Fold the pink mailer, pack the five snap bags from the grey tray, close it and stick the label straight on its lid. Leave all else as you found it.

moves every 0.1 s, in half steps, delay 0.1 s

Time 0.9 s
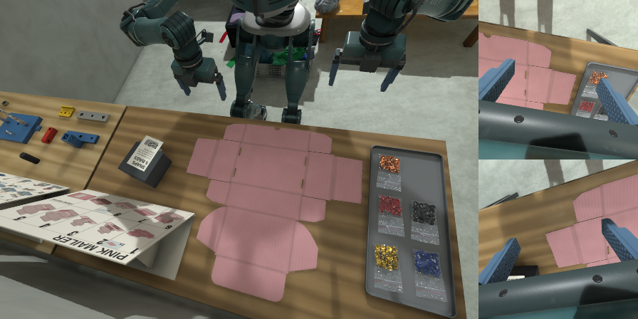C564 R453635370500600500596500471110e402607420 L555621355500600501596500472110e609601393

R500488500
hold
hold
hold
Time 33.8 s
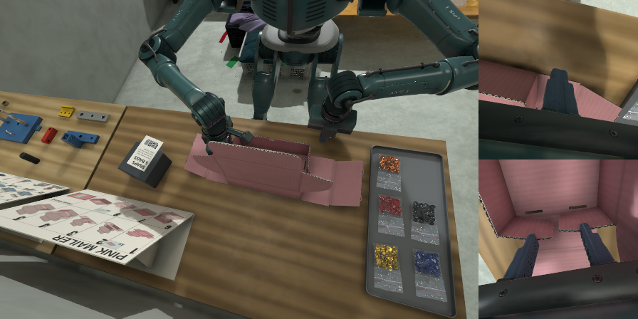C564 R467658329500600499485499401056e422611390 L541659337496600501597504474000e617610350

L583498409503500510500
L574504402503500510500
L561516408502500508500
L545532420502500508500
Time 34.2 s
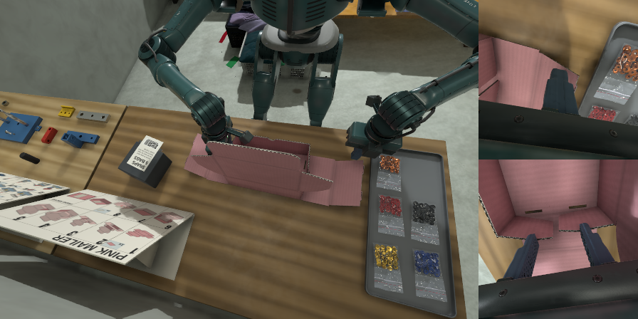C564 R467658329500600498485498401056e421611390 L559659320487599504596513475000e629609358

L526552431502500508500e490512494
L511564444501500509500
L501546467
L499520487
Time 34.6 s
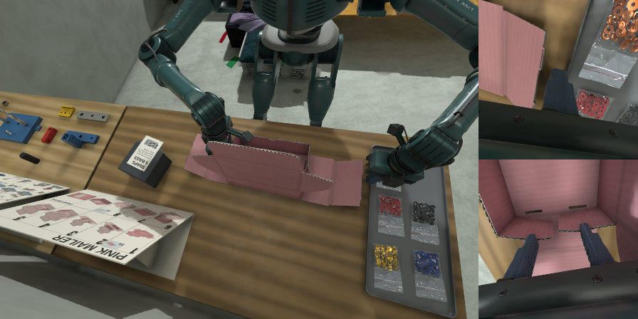C564 R467658329500600498485498401056e421611390 L566668305480598506595520475000e627611357

hold
hold
R500530504504500500509 L482500492502502503500
L467494487503504505540
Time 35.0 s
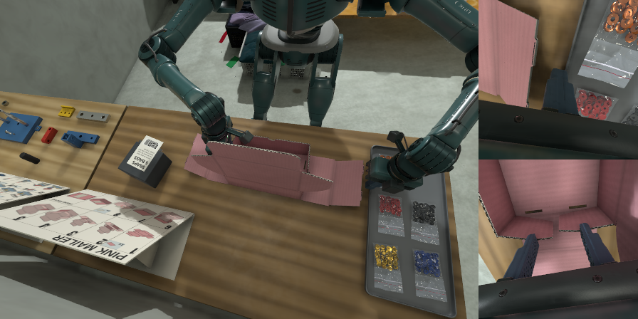C564 R467658329500600498485498401056e421611390 L566670304480598505594521475000e627612357

R500528507 L469482491503504505540
L477474497500502500540
L471480506495500487540
R500532507 L455498510491500473538
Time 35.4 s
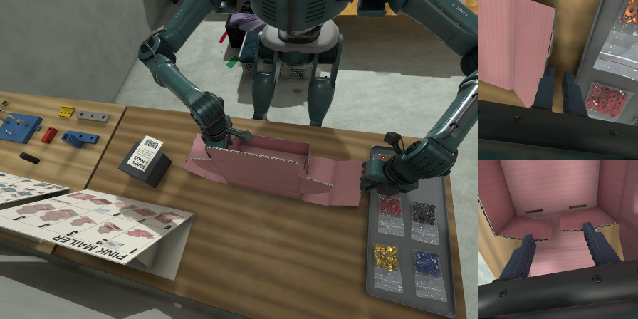C564 R467658329501600499485499401064e421611390 L561667302477597507593524473017e623612354

L458532511492500470500
R500532507 L468558509494500474500
L485572506498500480500
L491534501497500490500
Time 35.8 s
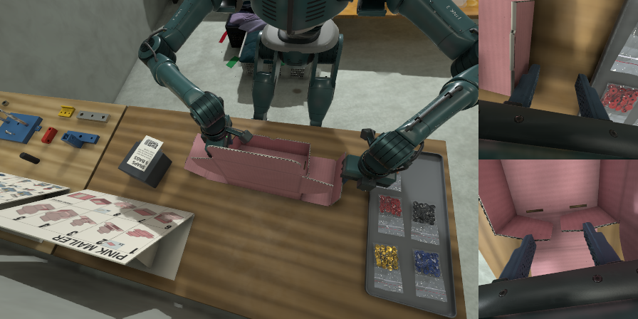C564 R467658329501600499485499401064e421611390 L553672305497600501596503472055e614614349

L491512501
L488508503501502497500
L489500502
L492494502e495490496
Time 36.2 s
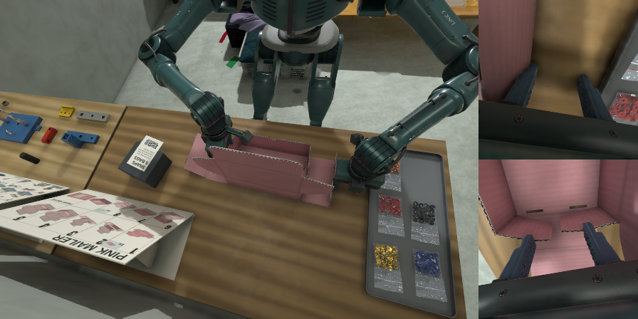C564 R467658329501600499484499401064e421611390 L552674305500600500596500472054e613614349

L490486503
L489476502
L484468505501500502500
L478458506
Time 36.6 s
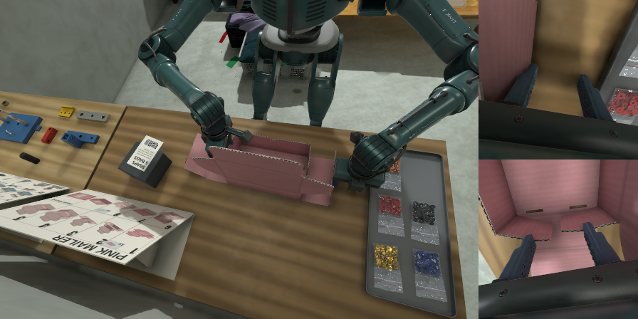C564 R467658329501600499485499401064e421611390 L552672305501600500596499472054e612612348

L467452508503502510500
L458448511507502519500
L450444514511502538500
L445446514516500554500
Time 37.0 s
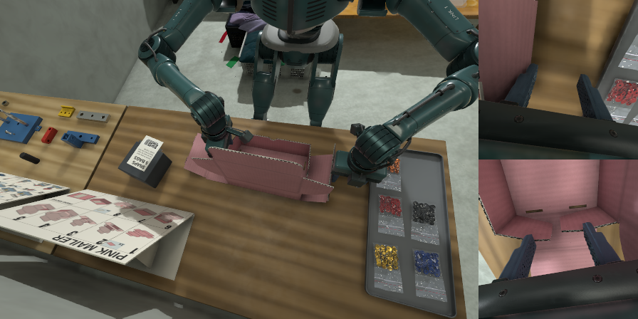C564 R467658329500600499484499401064e421611390 L548662306495600502596505473054e612610348

L436460517519500563500
R505532504503500501500 L422480521519500563500
L417498521514500547500e496530505
L422512521508500525500
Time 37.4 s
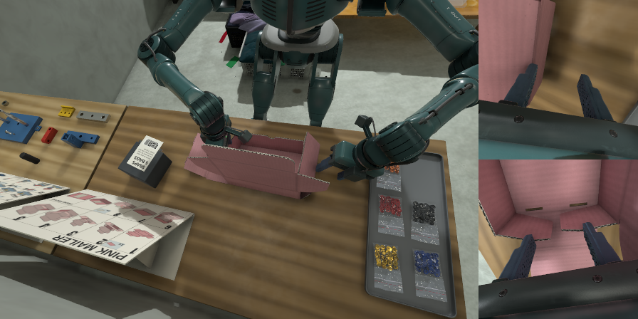C564 R466658329500600499485499401064e421611390 L532653311451586514583551476055e615615351

L430520519501500502500
L442526516495500484500
L461526512491500468500
L480524505487500459495
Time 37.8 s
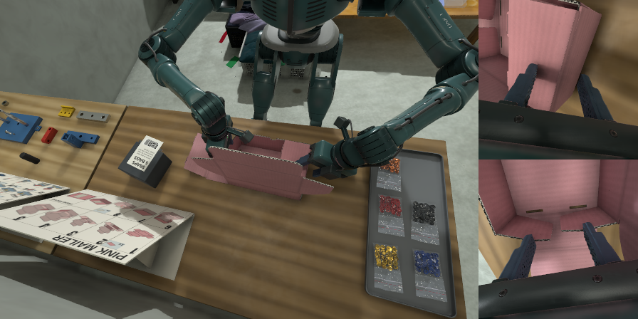C564 R467658329500600499485499401064e421611390 L520656314450586515582552476055e609617348

L491520501487500454500
L496520498486500453484
L499522498487500454500
R500530504 L497524499485500460490e441476486
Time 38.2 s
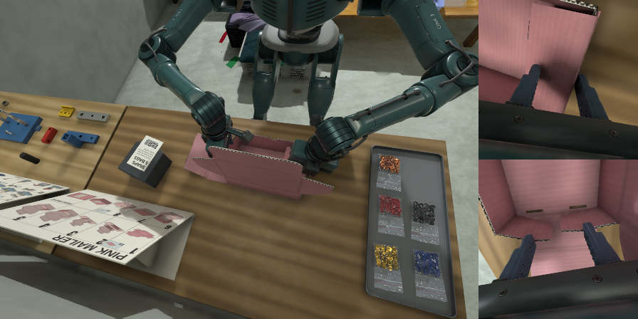C564 R467658329500600499484499401064e421611390 L518660314485599504595516473039e594610342

L499528498478500478490
R500528504 L500530500469502500490
L504530502466502513490
L505530501463502515490
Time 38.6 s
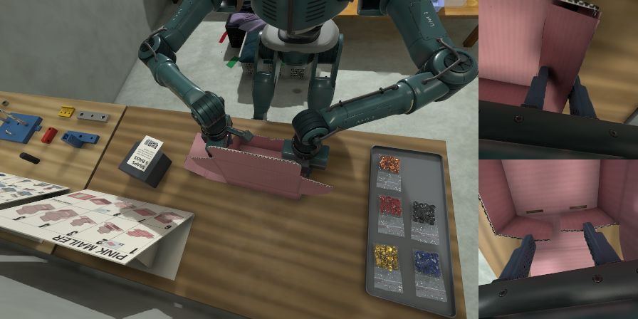C564 R467658329500600499485499401065e421611390 L520663314497599485596499472025e595609342

L508532502461502512490
L509534504465502512490
L509534504481502507484
L508534505
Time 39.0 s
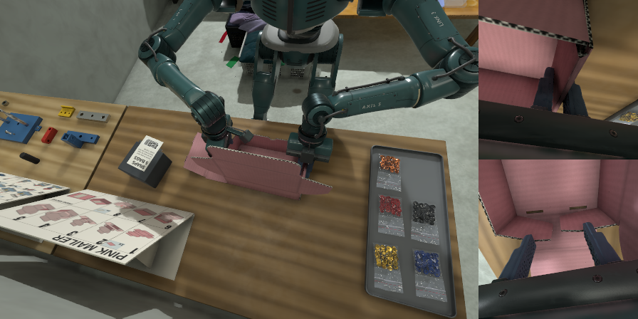C564 R467658329500600499485499401065e421611390 L521665313488591460596500472011e602611344

L506536506
L506538506503500498497
L506542506
L506548506
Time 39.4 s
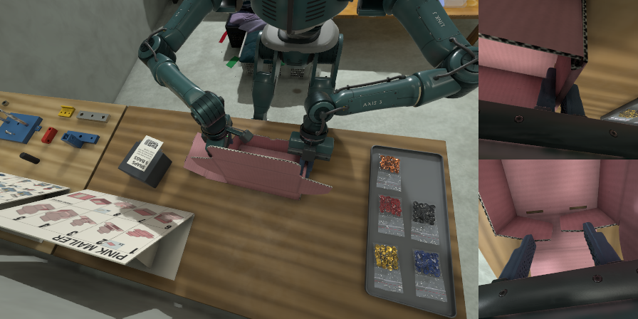C564 R467658329500600499484499401065e421611390 L522666313487589456596500473008e603612345

L506560506505502497508
L506572506
L503548501
L503542501503502498514
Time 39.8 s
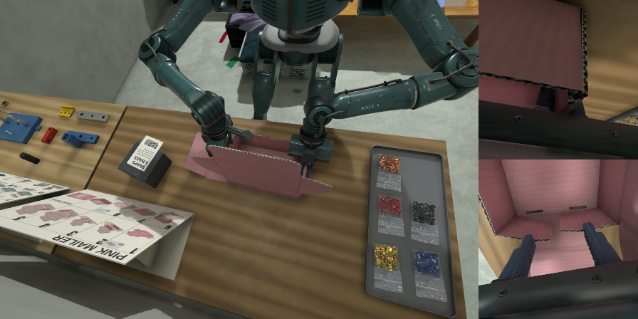C564 R467658329500600499485499401065e421611390 L522671313488589457596500473009e603614345

L503542501502502499503e501508502
L503540498500502500491
hold
L503540498
